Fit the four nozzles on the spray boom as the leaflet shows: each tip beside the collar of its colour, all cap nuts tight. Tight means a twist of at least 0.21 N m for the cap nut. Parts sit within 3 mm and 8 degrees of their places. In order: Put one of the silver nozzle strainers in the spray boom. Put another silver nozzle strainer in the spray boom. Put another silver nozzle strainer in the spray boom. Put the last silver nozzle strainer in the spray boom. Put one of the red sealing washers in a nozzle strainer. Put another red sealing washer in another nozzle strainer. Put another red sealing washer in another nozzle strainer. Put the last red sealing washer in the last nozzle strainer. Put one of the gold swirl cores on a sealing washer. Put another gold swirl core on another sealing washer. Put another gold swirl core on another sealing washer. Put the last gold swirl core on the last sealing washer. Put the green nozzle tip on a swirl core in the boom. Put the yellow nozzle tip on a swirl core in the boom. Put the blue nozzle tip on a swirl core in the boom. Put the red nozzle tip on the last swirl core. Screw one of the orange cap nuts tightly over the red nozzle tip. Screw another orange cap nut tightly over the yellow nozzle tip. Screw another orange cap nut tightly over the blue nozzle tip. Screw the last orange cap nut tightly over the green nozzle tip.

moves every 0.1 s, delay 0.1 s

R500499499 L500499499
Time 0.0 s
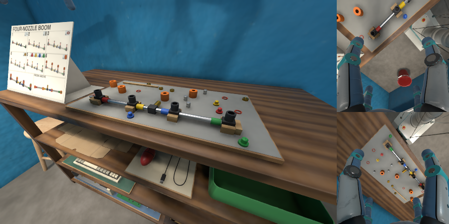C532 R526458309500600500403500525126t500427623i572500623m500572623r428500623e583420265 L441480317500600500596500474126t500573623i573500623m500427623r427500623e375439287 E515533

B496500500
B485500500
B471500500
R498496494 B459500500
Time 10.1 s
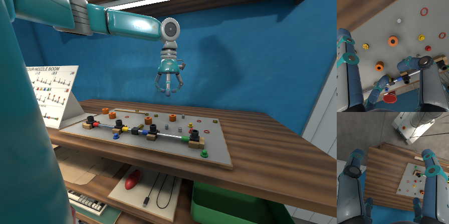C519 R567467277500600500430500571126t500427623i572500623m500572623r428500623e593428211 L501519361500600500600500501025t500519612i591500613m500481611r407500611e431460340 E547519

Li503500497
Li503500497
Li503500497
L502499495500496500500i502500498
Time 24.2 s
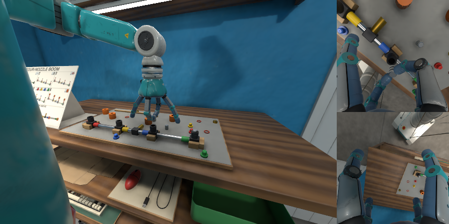C519 R567467277500600500430500571126t500427623i572500623m500572623r428500623e594428211 L490535329500600500525500597009t500511611i580500620m500488611r421500620e420461337 E547519

hold
hold
L499500500
L498502501
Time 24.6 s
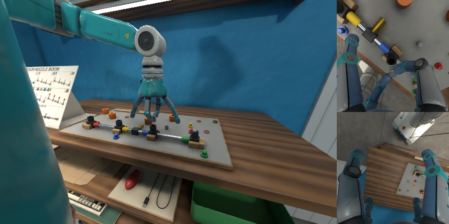C519 R567467277500600500430500571126t500427623i572500623m500572623r428500623e594428211 L490535329499600500525500597009t500511611i580500620m500488611r421500620e420461337 E547519

L497503501
L497503501500500499500
L497504501
L498504500
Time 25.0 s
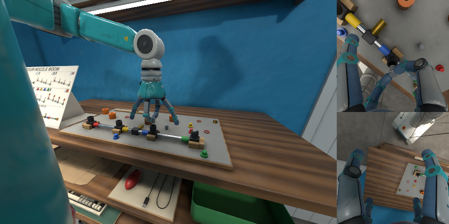C519 R567467277500600500430500571126t500427623i572500623m500572623r428500623e593428211 L489537330500600500525500597009t500511611i580500620m500488611r421500620e420461336 E547519

L499504499
L500504499
L500504500
L499503500
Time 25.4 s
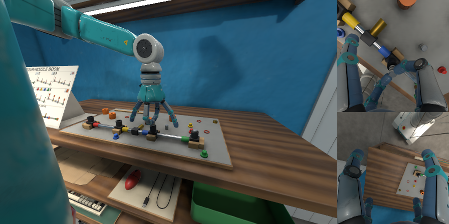C519 R567467277500600500430500571126t500427623i572500623m500572623r428500623e593428211 L489539330500600500525500597009t500511611i580500620m500488611r421500620e419462337 E547519

L499503499
L500503499
L500502499
L499501500
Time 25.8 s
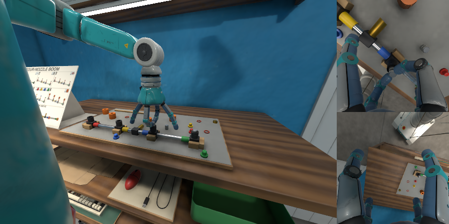C519 R567467277500600500430500571126t500427623i572500623m500572623r428500623e593428211 L489541330500600500525500597009t500511611i580500620m500488611r421500620e420463337 E547519

hold
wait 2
Lt500498499m500503498
Lt500501500m500500501
Lt500502500m500498500
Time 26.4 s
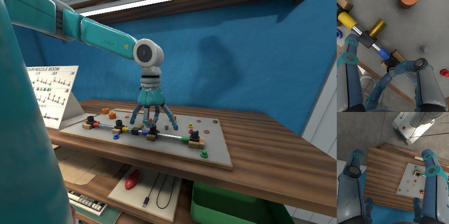C519 R567467277500600500430500571126t500427623i572500623m500572623r428500623e593428211 L488541330500600500525500597009t500511611i580500620m500488611r421500620e420463337 E547519

Lt500503500m500497500
Lt500504499m500496499
Lt500505500i505500497m500495500r494500497
Li510500494r489500493
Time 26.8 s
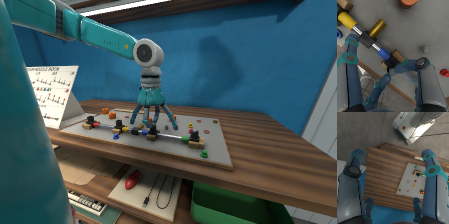C519 R567467277500600500430500571126t500427623i572500623m500572623r428500623e593428211 L488541330500600500525500597015t500514611i580500620m500486611r421500620e420463337 E547519

Li511500493m500497500r487500491
Li511500493r489500492
Li508500494r492500494
L500494499i506500495r495500496e502494499
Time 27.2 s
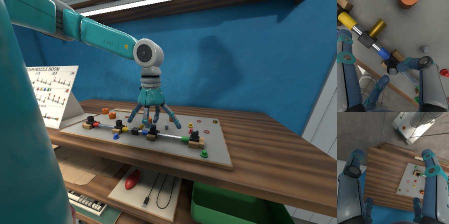C519 R567467277500600500430500571126t500427623i572500623m500572623r428500623e593428211 L488541330500600500525500597023t500518611i590500614m500482611r410500613e420463337 E547519

L501487500e500491498
L506485507500506500500r498500499e503496500
L514491518500515500500i502500498e511500504
L519498525500524501500i503500497e517504507
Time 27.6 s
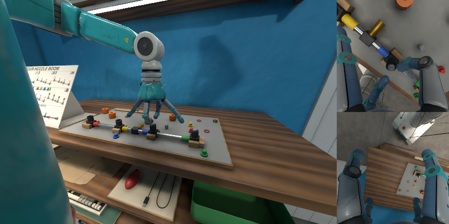C519 R567466277500600500430500571126t500427623i572500623m500572623r428500623e593428211 L490537331500600500528500596023t500518611i594500611m500481611r404500609e420460337 E547519

L521503527500531501500
L518508523500532500500
L513514517500527499500
L507512510500518500500
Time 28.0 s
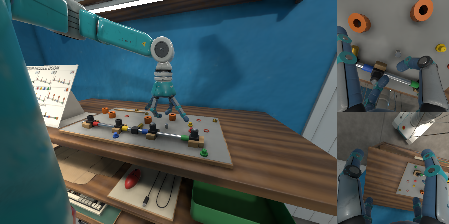C519 R567466277500600500430500571126t500427623i572500623m500572623r428500623e593428211 L498538342499600500564501577024t500518611i594500611m500481611r404500609e428463340 E547519

L502505504
L500500500
hold
hold
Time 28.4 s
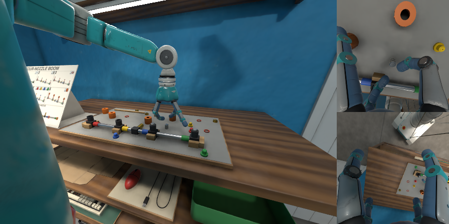C519 R567466277500600500430500571126t500427623i572500623m500572623r428500623e593428211 L500542345499600500576501565024t500518611i594500611m500481611r404500609e431465341 E547519

L499502499
L499509499
L499513498
L499514499501500499500
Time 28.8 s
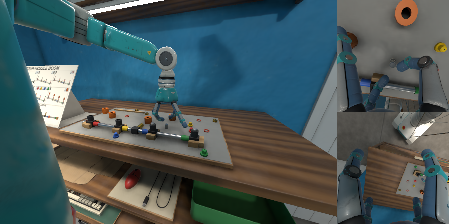C519 R567466277500600500430500571126t500427623i572500623m500572623r428500623e593428211 L500544345499600500575501566024t500518611i594500611m500481611r404500609e431466341 E547519

L500511499
L500508499
L499504500
L499501500
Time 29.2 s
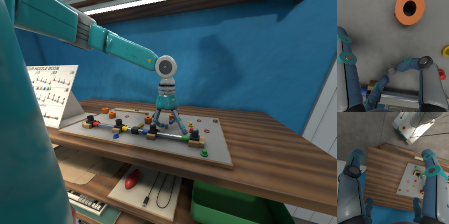C519 R567466277500600500430500571126t500427623i572500623m500572623r428500623e593428211 L500549344500600500575500566023t500518611i594500611m500481611r404500609e432469342 E547519

hold
hold
Lt500495500i502500498m500505500
hold
Lt500495500m500505500
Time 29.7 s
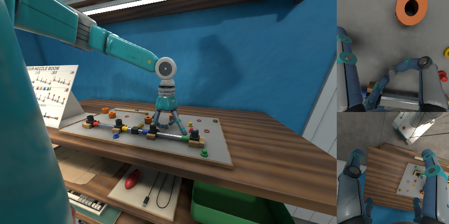C519 R567466277500600500430500571126t500427623i572500623m500572623r428500623e593428211 L500550344500600500575500566020t500516611i594500611m500483611r404500609e432469342 E547519

Lt500496500m500505500
Lt500496500m500505500
Lt500495500i503500497m500505500
Lt500499499m500502498
Lt500498497i501500499m500505495r502500502
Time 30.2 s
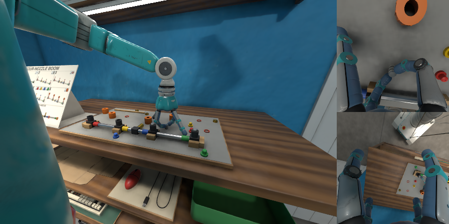C519 R567466277500600500430500571126t500427623i572500623m500572623r428500623e593428211 L500550344500600500575500566010t500511612i593500611m500488612r404500609e432469342 E547519

L499497499i498500502m500506495r505500504
L499491499t500495497i496500503m500507496r507500505
L499483500i496500503m500506498r506500505
L496475499r505500504
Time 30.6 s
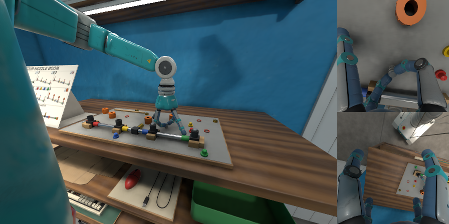C519 R567466277500600500430500571126t500427623i572500623m500572623r428500623e593428211 L500548344500600500575500566010t500512611i591500613m500489610r408500612e431468341 E547519

L491471498t500496498i496500502m500506497r506500504
L478473496499500500500i496500503r504500503
L466480495
L459486495i495500503m500507496r502500501
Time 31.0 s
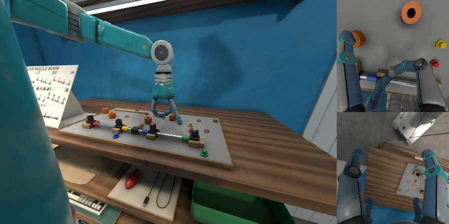C519 R567466277500600500430500571126t500427623i572500623m500572623r428500623e593428211 L495538344500600500575500566009t500511611i586500616m500488612r414500617e425463339 E547519

L457492494i499500500r501500500
L456496494
L456498494i499500500r501500501
L456498494i497500502r504500502
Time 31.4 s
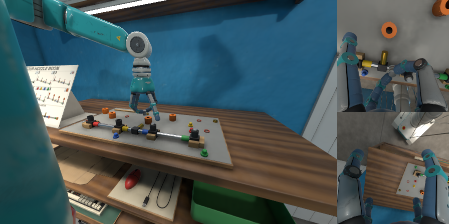C519 R567466277500600500430500571126t500427623i572500623m500572623r428500623e593428211 L477534341500600500576500566009t500511611i583500618m500488612r416500618e409457330 E547519

L458498495
L463498495i496500502r501500500
L472499496i498500501r501500500
L485499498r502500501
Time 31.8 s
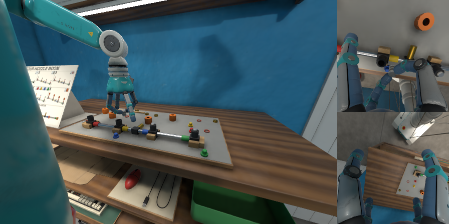C519 R567466277500600500430500571126t500427623i572500623m500572623r428500623e593428211 L460534339500600500576500566009t500511611i581500620m500488612r419500619e396451317 E547519

hold
hold
hold
L499499500
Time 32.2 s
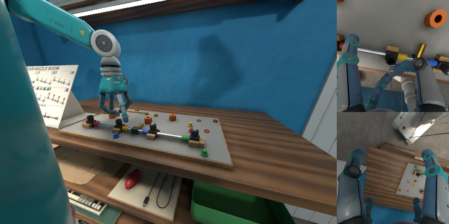C519 R567466277500600500430500571126t500427623i572500623m500572623r428500623e593428211 L456534338500600500576500566009t500511611i580500620m500488612r421500620e394450314 E547519

L499501501
L498503502
L498504502
L499504502
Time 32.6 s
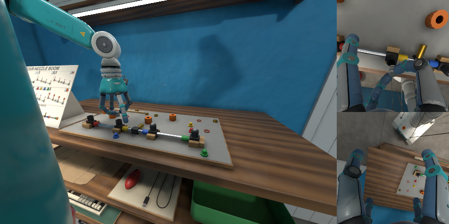C519 R567466277500600500430500571126t500427623i572500623m500572623r428500623e593428211 L455535339500600500575500566009t500511611i580500620m500488612r421500620e394450315 E547519

L499504501
L499504500
L499504499
L500503499
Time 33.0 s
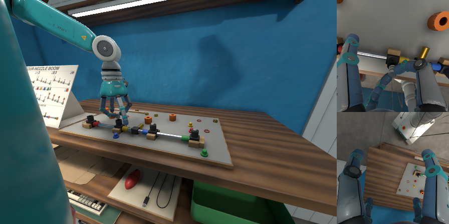C519 R567466277500600500430500571126t500427623i572500623m500572623r428500623e593428211 L455537340500600500576500566009t500511611i580500620m500488612r421500620e395451315 E547519

L500503499
L499503500
L499503500
L500503500
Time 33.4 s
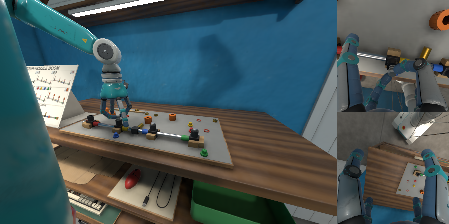C519 R567466277500600500430500571126t500427623i572500623m500572623r428500623e593428211 L455539339500600500575500566009t500511611i580500620m500488612r421500620e395451316 E547519

L500502500
hold
hold
Lt500497498i499500500m500506496
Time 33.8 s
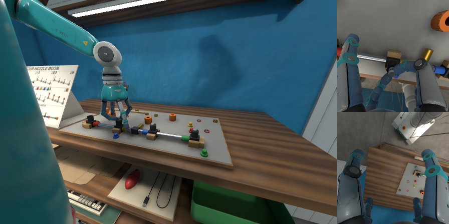C519 R567466277500600500430500571126t500427623i572500623m500572623r428500623e593428211 L455540340500600500575500566009t500511611i580500620m500488612r421500620e395451317 E547519

Lt500499499m500503498
Lt500501500i501500500m500499500
Lt500502500i501500500m500498500
Lt500503500m500497500
